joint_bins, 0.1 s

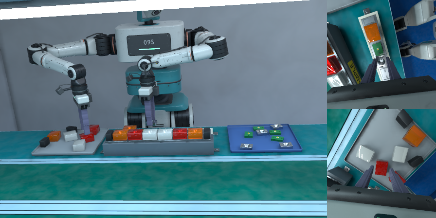R joints 91 66 -101 120 -95 81 -61, 384 -287 58, 0 0 -100, -90 -43 0, 56. L joints 92 14 -100 110 89 -81 -5, 346 1 68, 0 1 -100, -98 20 0, 33. Torso joints 295. Base. Camera 1877 176 659, -94 -7 -33, -5 100 -7

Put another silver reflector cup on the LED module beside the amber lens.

128 128 128 128 128 128 128 112 126 121 128 121 128 128 137 47 128 128 128 128
